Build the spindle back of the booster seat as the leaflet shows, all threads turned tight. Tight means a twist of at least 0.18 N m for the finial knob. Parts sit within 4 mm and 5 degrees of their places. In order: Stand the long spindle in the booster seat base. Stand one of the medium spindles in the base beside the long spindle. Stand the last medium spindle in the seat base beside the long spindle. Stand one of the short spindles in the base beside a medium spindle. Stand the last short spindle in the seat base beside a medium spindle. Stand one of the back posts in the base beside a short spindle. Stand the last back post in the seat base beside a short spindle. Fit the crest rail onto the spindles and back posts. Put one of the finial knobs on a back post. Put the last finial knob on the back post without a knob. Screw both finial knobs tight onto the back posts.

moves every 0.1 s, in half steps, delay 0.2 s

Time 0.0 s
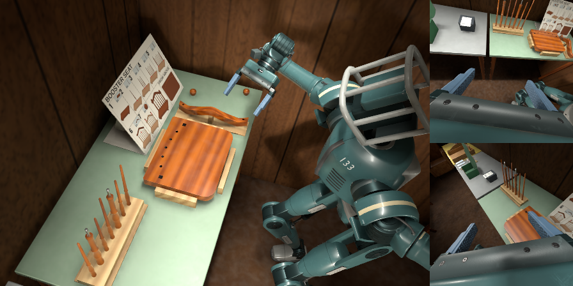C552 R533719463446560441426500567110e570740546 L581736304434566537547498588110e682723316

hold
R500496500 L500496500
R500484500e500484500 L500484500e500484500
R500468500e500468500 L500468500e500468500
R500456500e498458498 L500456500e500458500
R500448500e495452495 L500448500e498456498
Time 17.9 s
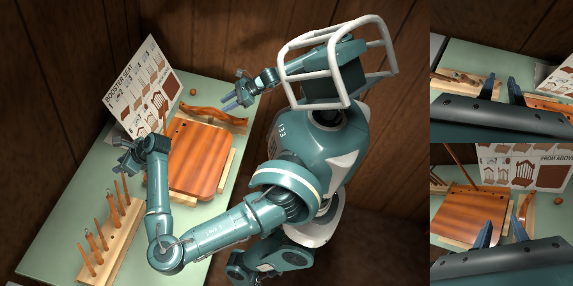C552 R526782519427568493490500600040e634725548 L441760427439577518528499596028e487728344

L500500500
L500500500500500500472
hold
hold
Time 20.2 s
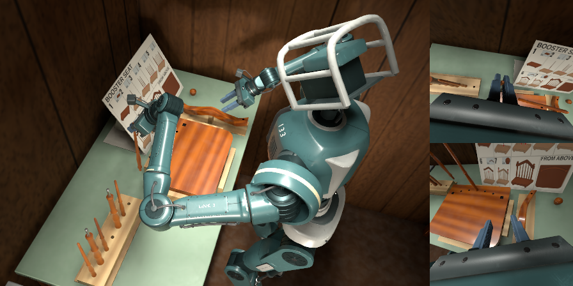C552 R526782519427568493490500600040e634725548 L450745459441577524537500593006e480724370

L540492619502512500500
L545500615502512500500
L556510599502512500500
L566522577500510500500
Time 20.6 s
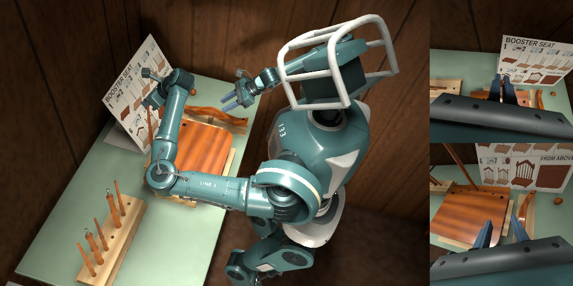C552 R526782519427568493490500600040e634725548 L459743485443577529546500589006e481720393

L562526539500506500500
L551524509
L527514497
L509506497500502500500
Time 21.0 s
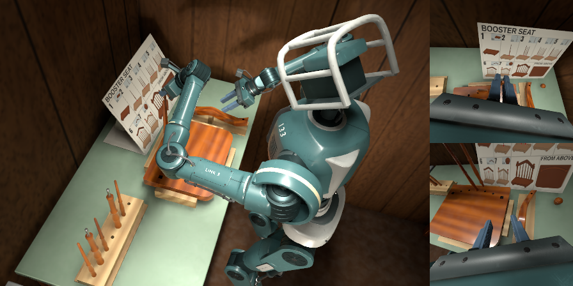C552 R526782519427568493490500600040e634725548 L472747498444576532551501586006e486721408

L500502500
hold
hold
hold
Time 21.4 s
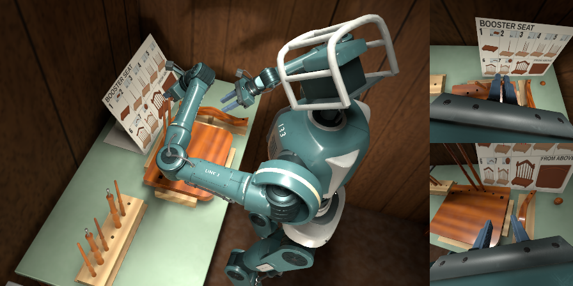C552 R526782519427568493490500600040e634725548 L474748498445576533552500586006e487722408

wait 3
L502502500
L504506503
L504510503
L502510502
L500510500
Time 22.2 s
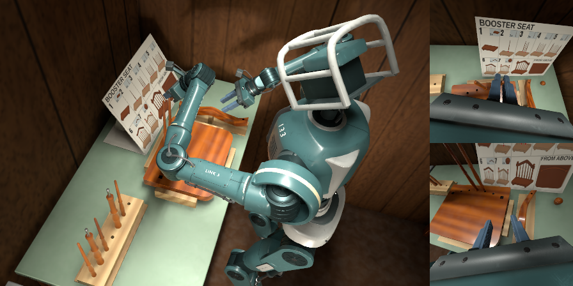C552 R526782519427568493490500600040e634725548 L475749498445576533552500586006e487722408

L500510500
L500512500
L500512500
L500512500
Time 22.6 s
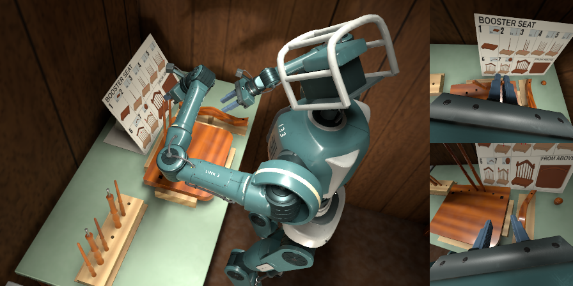C552 R526782519427568493490500600040e634725548 L475751498444576533552500586006e487724408

L500516500
L498518500
L498518500
L498518500
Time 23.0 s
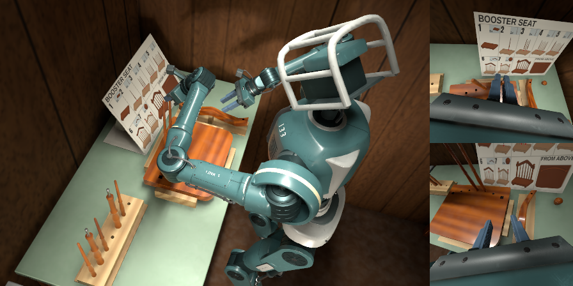C552 R526782519427568493490500600040e634725548 L475753498444576533552500586006e487724408

L500520500
L500520500
L498520500
L498520500
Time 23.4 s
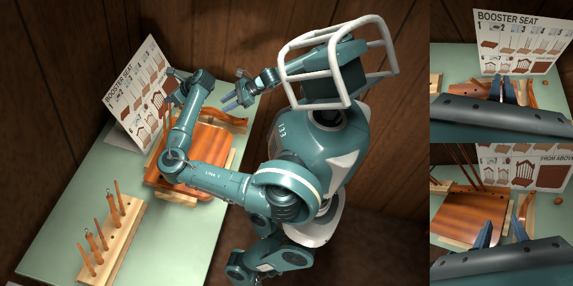C552 R526782519427568493490500600040e634725548 L475755498444576533552500586006e487726408

L498522500
L498526500
L498532500
L498502502500500500500
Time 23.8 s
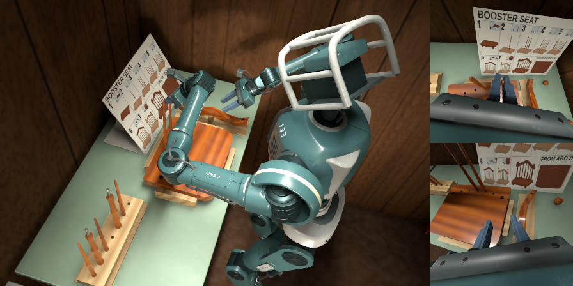C552 R526782519427567493490499600040e634725548 L475756498444576534552500586006e487726408

L498502502498500498500
hold
hold
hold
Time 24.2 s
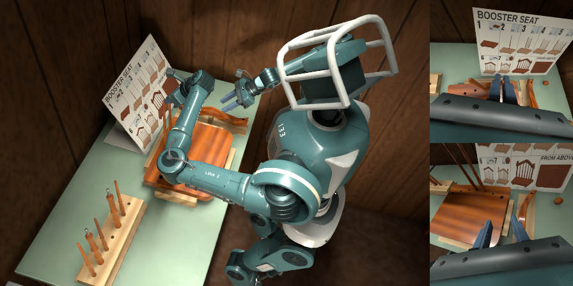C552 R526782519427568493490500600040e634725548 L474756499444576533551500586006e487726408

hold
L500502500500500498516
L500502498
hold
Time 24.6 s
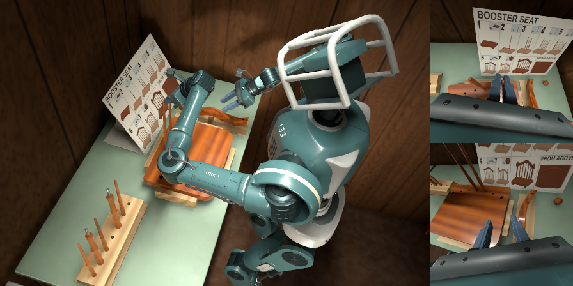C552 R526782519427568493490500600040e634725548 L475756499444576533552500586007e487726408

hold
L500500500498500500500
hold
hold
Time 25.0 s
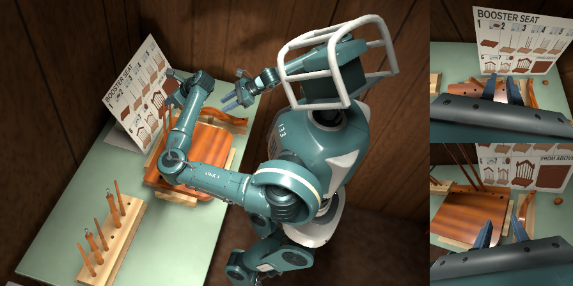C552 R526782519427568493490500600040e634725548 L475756498445576533552500586022e487726407

L507470495
L516440491500500500518
L527428482500498500500
L533432471e489452492
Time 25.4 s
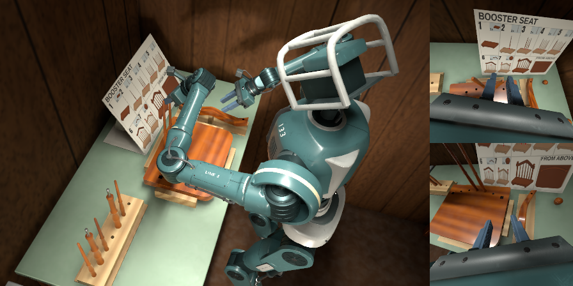C552 R526782519427568493490500600040e634725548 L476752498445576533552500586023e487725408

L520452445500496500500e480458466
L496478416e471484432
L472496396500496498500
L454500380500494498500
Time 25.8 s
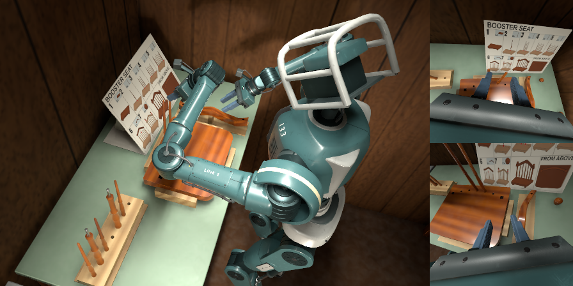C552 R526782519427567493490500599040e634725548 L481739488444576532550501587040e484716405

L447504377500492500500
L444504378500492500500
L440506380500492500500
L442506380500492498500
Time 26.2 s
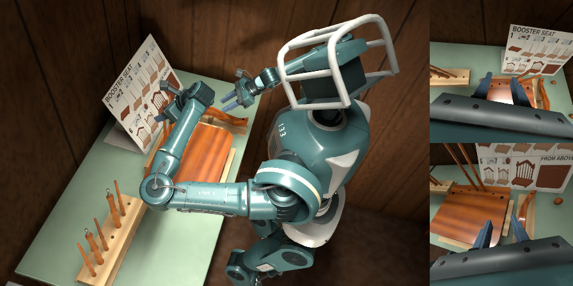C552 R526782519427568493490500599040e634725548 L471739463443576530546500589040e479718381

L442504382498492500500
L442502382498492500500
L444502382500492500500
L444502382500492500500
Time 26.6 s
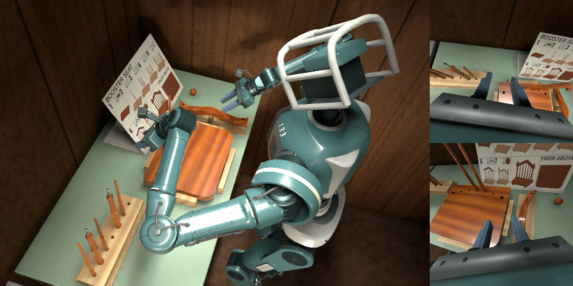C552 R526782519427568493490500599040e634725548 L458740437441577527541499591040e482719353

L444502382500492500500
L444502382500492500500
L446504383500492500500
L446506381500492500500
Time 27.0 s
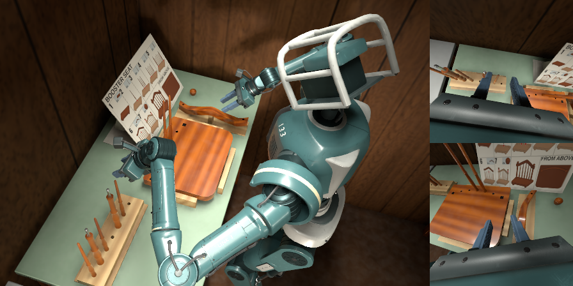C552 R526782519427568493490500599040e634725548 L445740411440577524535499594040e494717329

L446512381500494500500
L444518382500494500500
L447528387500494500500
L453536398500494500500
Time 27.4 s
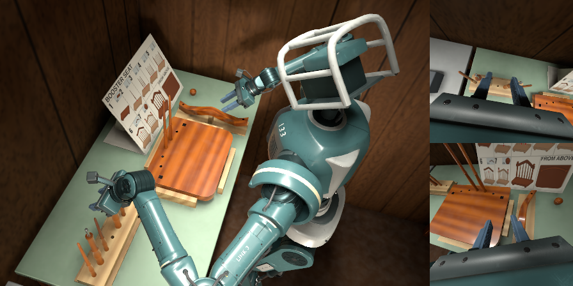C552 R526782519427568493490500599040e634725548 L433743384439577521530499595040e508713313

L462536418
L472530442
L485518471498498500500
hold
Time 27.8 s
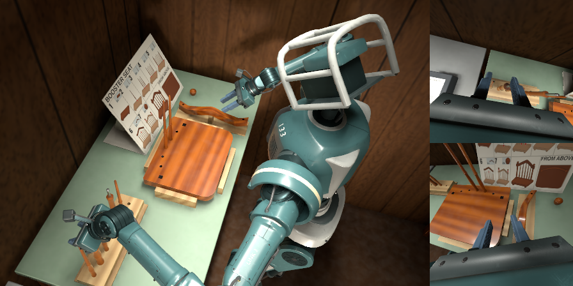C552 R526782519427568493490500600040e634725548 L423750364439577519527498596040e517709308

hold
hold
hold
hold
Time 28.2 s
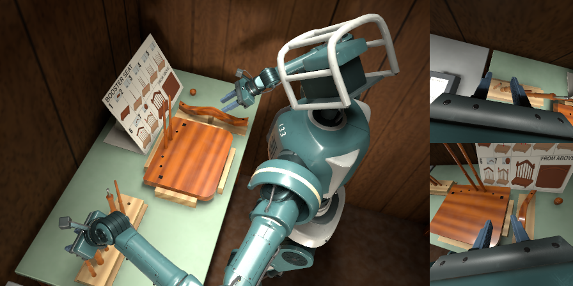C552 R526782519427568493490500600040e634725548 L422751362439577518527499596040e517709307

L500500500
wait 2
L498526502500502500488
L497552504500502502500
L497560504
L500550502
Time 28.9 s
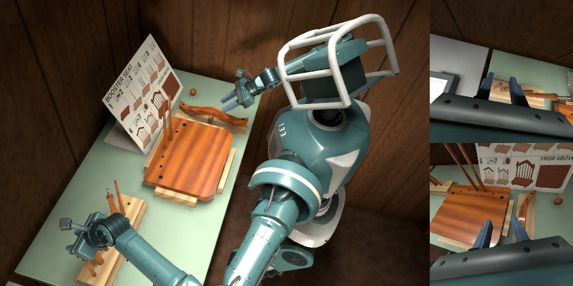C552 R526782519427568493490500600040e634725548 L422755362439577518527499596030e517709308

L500528500
hold
hold
L500500500500500500472
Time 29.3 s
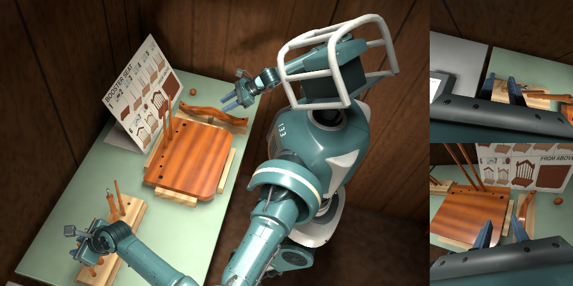C552 R526782519427568493490500600040e634725548 L422764362438576518528499596028e516711308

hold
hold
hold
hold
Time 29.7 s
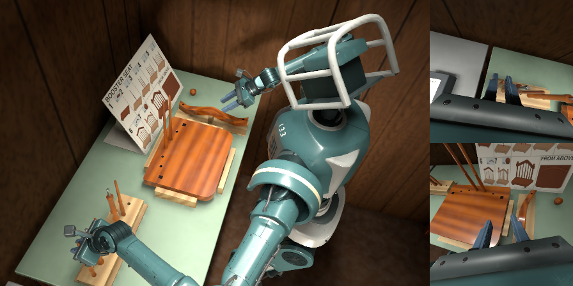C552 R526782519427568493490500600040e634725548 L422764362438576518528499596011e516711308

hold
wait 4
L500470500
L502440498
L507428497
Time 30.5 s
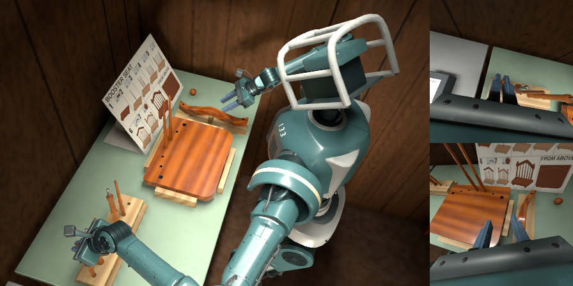C552 R526782519427568493490500600040e634725548 L422763362438577518528499596006e516711308

L516434501
L541460509
L565486524
L571498557
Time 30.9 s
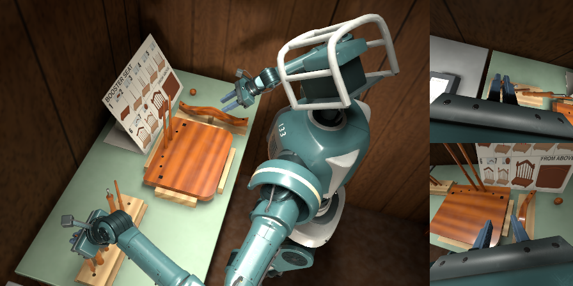C552 R526782519427568493490500600040e634725548 L424749362438576518527499596006e518708307

L565502591
L551500613
L540494621
L533488624e409544567
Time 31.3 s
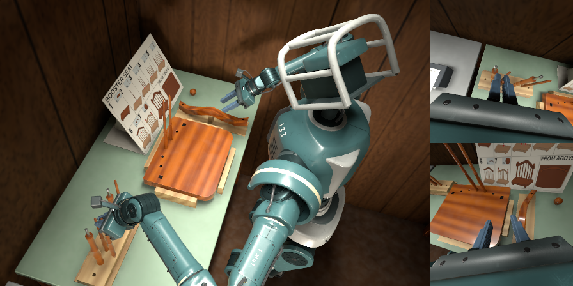C552 R526782519427568493490500600040e634725548 L439748377438576518527500596006e520707306

L531488623
L529486623
L529488623
L531488623
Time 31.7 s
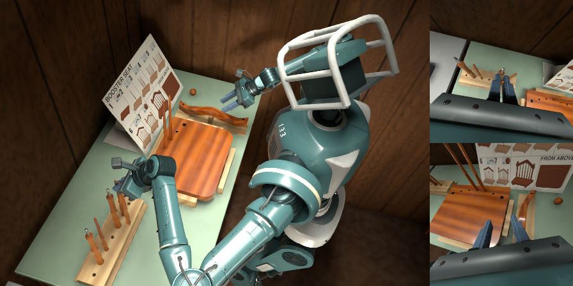C552 R526782519427568493490500600040e634725548 L446746404438576518528499596006e502716320

L531490623e437512625
L533492622e450502623
L537494622
L541498623e474494627
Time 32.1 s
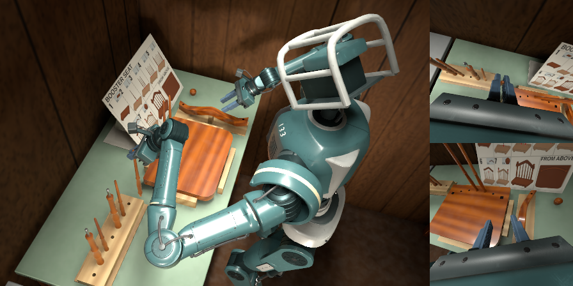C552 R526782519427568493490500600040e634725548 L453743431438576518527500596006e485722345

L541504623502502500500e484472623
L538512620e494464613
L535520610e504480602
L529522588e511496587
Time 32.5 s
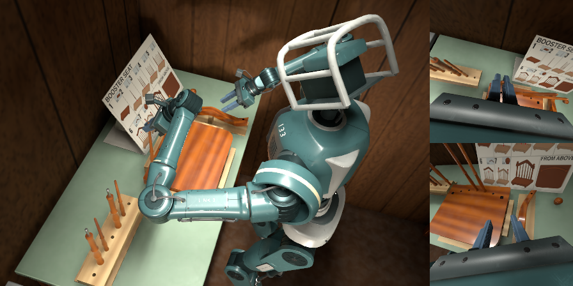C552 R526782519427568493490500600040e634725548 L462743458438576518528500596006e479719373

L518520560
L509510532
hold
hold
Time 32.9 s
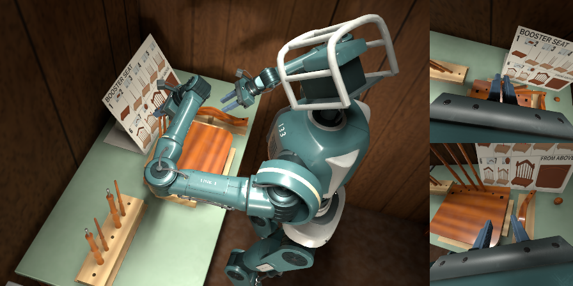C552 R526782519427568493490500600040e634725548 L467747475438576518528500596006e480717392

hold
hold
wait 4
L500504500
L500508502498500498500
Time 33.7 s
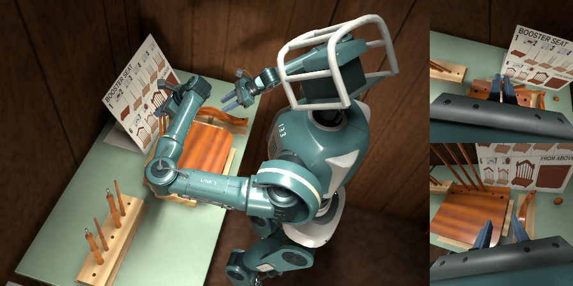C552 R526782519427568493490500600040e634725548 L468747475438576519528499596006e481717393

L500510502
L500510502
L500512500
L500510500
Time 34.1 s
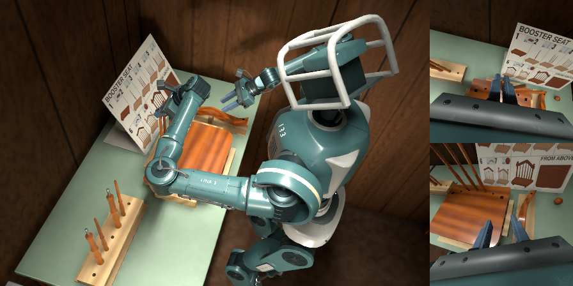C552 R526782519427568493490500600040e634725548 L468749476439577518528500596006e481718393

L500510500
L500512500
L498518500
L498522500
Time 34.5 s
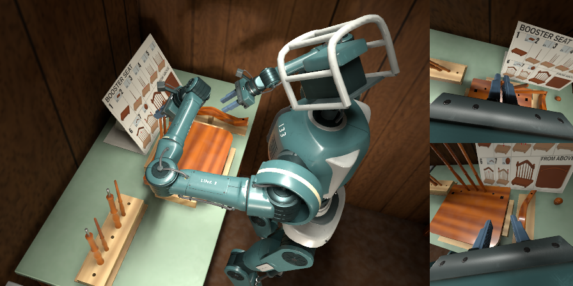C552 R526782519427567493490500600040e634725548 L468750476438576518528500596006e481719393

L498528500
L498532500
L498502502
L496502501498500498500
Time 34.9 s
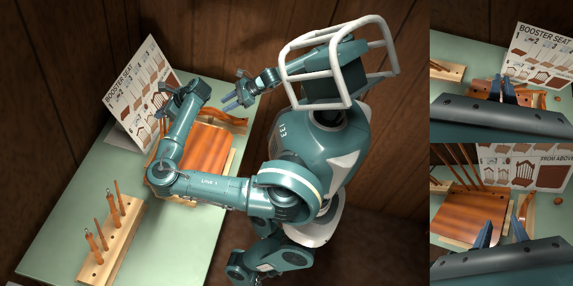C552 R527782519426567493490500600040e634725548 L468750476438576519528499596006e481719393

hold
L500502498
hold
hold
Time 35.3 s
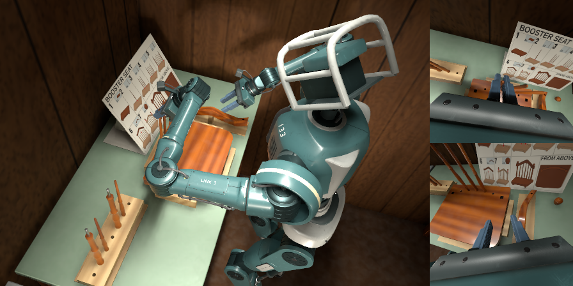C552 R526782519427568493490500600040e634725548 L467750476438576518528500596006e481719394

L500496500
L500490500
L500490500
hold
hold
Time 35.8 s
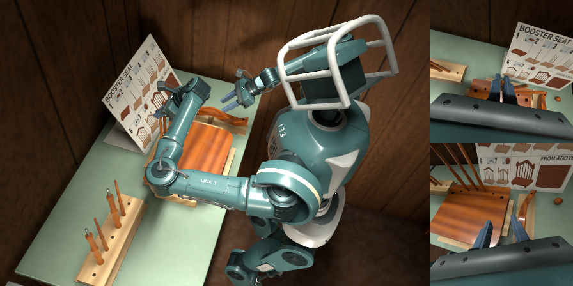C552 R526782519427568493490500600040e634725548 L467750476438576518528500596006e481718394

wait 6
L498500500
L496500501
L495504503
L500508502
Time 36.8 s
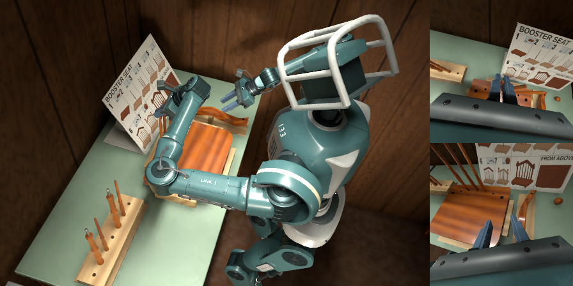C552 R526782519427568493490500600040e634725548 L467749476438576518528500596006e481718394

L502510500
L500510500
L500512500
L500512500
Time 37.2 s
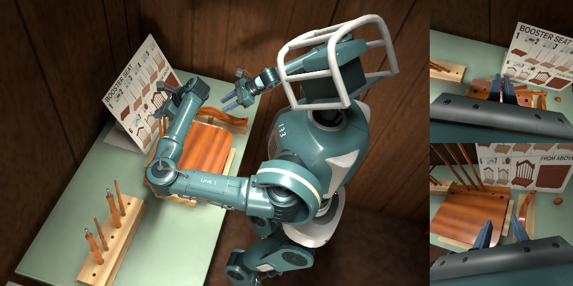C552 R526782519427568493490500600040e634725548 L467751476438576518528500596006e481719394

L500514500
L500516500
L500518500
L500520500
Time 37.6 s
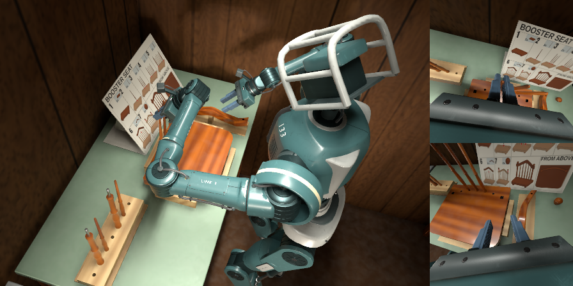C552 R526782519427568493490500600040e634725548 L467752476438576519528500596006e481720393

L500522500
L500522500
L498522500
L498522500
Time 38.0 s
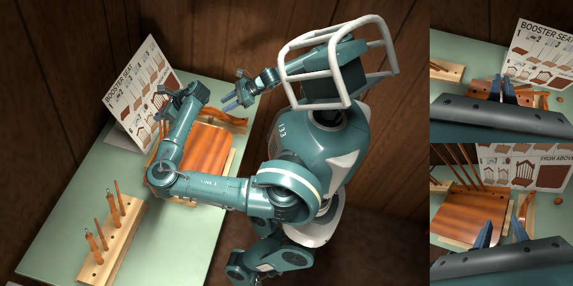C552 R526782519427568493490500600040e634725548 L467754476438576519528500596006e481721393

L498520500498498498500
L500522500
L500526500
L498532498
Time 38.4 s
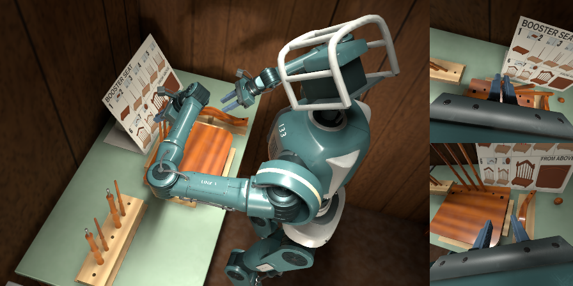C552 R526782519427567493490500600040e634725548 L467756476438576518528500596006e481722393

L498502502500500500500
L496502499498500498500
hold
hold
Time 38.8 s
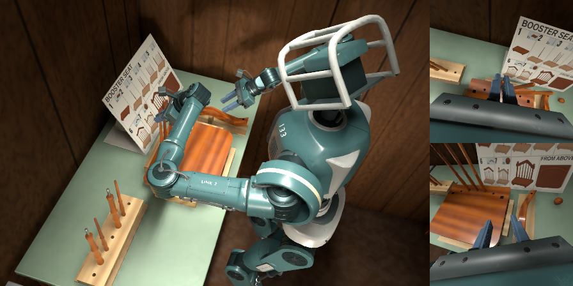C552 R526782519427568493490500600040e634725548 L467756476437576518528500596006e481722394

hold
L500502500
L500502500500500500516
hold
L500502498498500498500
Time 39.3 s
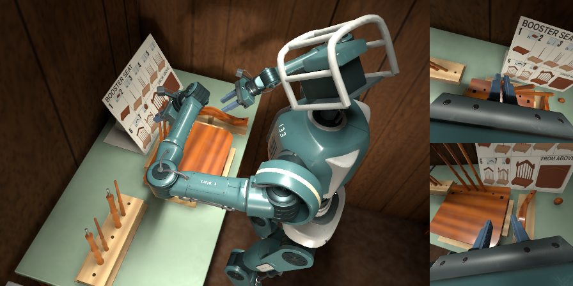C552 R526782519427568493490500600040e634725548 L467756476438576518527500596006e481722394

hold
L500500500500500500500
hold
hold
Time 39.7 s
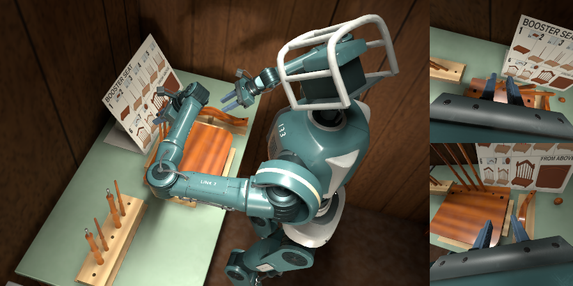C552 R526782519427568493490500600040e634725548 L467756476438577518528500596022e481722393

L502494500
L509470497
L514442492500500500518e496464501
L508430479e492456486
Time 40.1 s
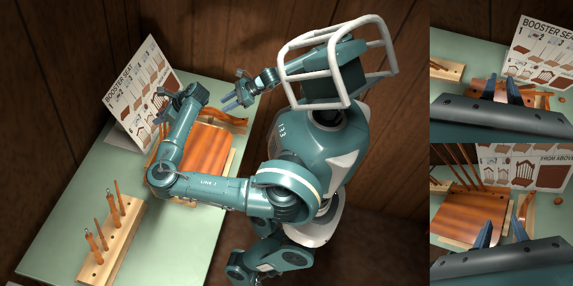C552 R526782519427568493490500600040e634725548 L467756476438577518528500596022e481721394

L493436460e489460468
L467462431
L446488405
L440512392
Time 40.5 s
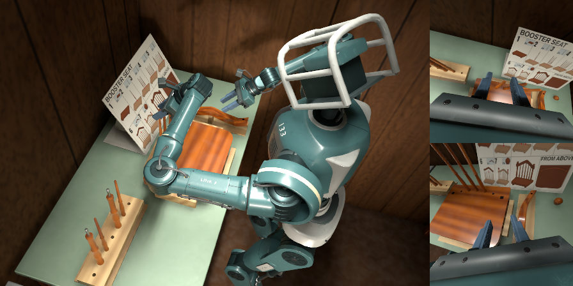C552 R526782519427568493490500600040e634725548 L468743471438577518527500596040e480713390

L441528388
L441530388
L439530388500500500500
L438526390
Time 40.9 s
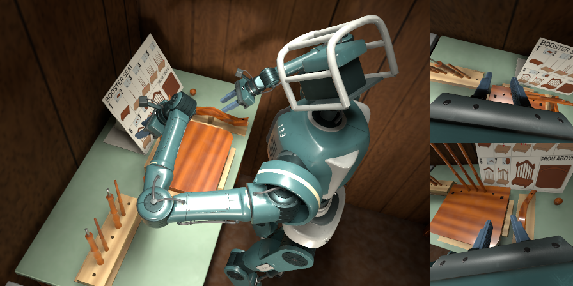C552 R526782519427568493490500599040e634725548 L456744449438577518528500596040e479715365

L439522394e543498396
L451516418e536490425
L467514443500500500500e527498450
L483508471e515500474
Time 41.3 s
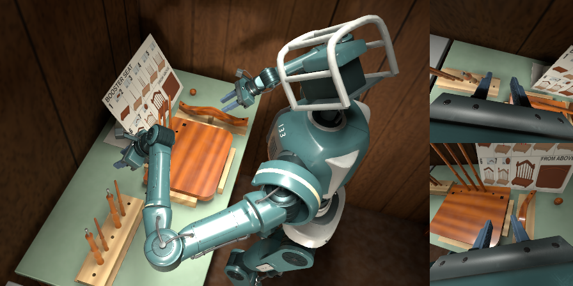C552 R526782519427568493490500599040e634725548 L442749424439577518528500596040e487717340

Le503500494
hold
hold
L500500500
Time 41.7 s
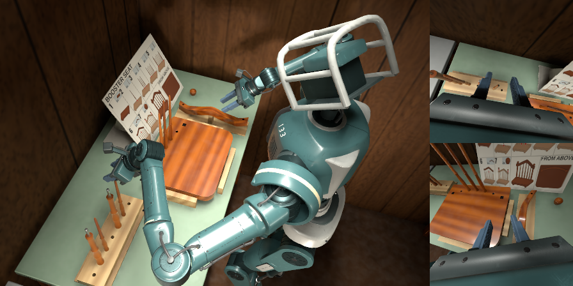C552 R526782519427568493490500600040e634725548 L437751417439577518528499596040e490716334

hold
hold
L500524500500500500488
L500548500
L500558498
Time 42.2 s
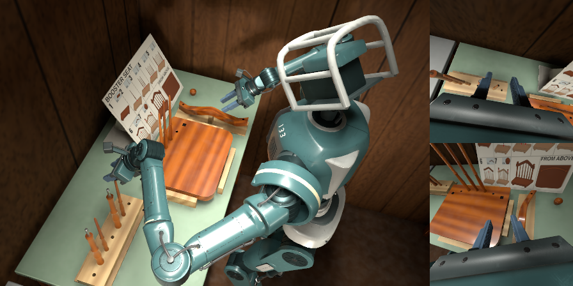C552 R526782519427568493490500600040e634725548 L437751417439577518528500596040e490716334

L500560500
L500556500
L500544500
L500526500
